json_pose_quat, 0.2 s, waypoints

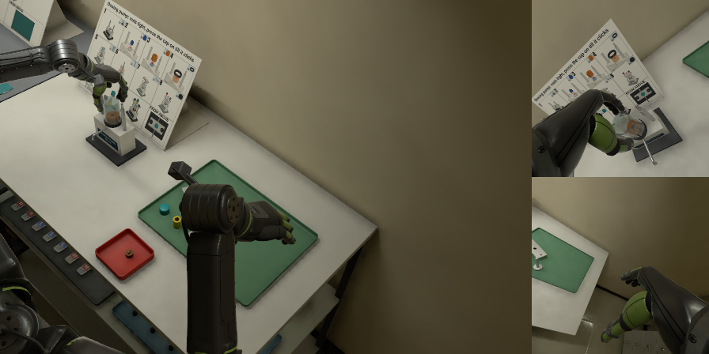R 418 -324 1227, 0 0 -100, 100 0 0, 96, tips 15 -12 123, 21 106 124, 4 106 125, -13 107 122, -28 104 102. L 547 405 970, 0 0 -100, -99 -16 0, 54, tips 15 -12 125, 24 -80 126, 7 -81 126, -10 -42 58, -22 -41 52. Base. Camera 9 -709 2017, 50 46 -74, 75 -65 11
{"right": {"position": [0.418, -0.324, 1.227], "rotation": [0.001, -0.707, -0.707, 0.000], "gripper": 0.096, "thumb": [0.015, -0.012, 0.123], "index": [0.021, 0.106, 0.124], "middle": [0.004, 0.106, 0.125], "ring": [-0.013, 0.107, 0.122], "little": [-0.028, 0.104, 0.102]}, "left": {"position": [0.547, 0.405, 0.970], "rotation": [0.000, -0.761, 0.649, 0.000], "gripper": 0.054, "thumb": [0.015, -0.012, 0.125], "index": [0.024, -0.080, 0.126], "middle": [0.007, -0.081, 0.126], "ring": [-0.010, -0.042, 0.058], "little": [-0.022, -0.041, 0.052]}, "base": [0.000, 0.000, 0.000]}

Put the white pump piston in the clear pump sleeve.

{"right": {"rotation": [0.001, -0.707, -0.707, 0.001]}, "left": {"position": [0.547, 0.405, 0.990], "gripper": 0.055, "thumb": [0.015, -0.011, 0.125], "index": [0.024, -0.082, 0.126], "ring": [-0.010, -0.039, 0.062], "little": [-0.021, -0.040, 0.058]}}
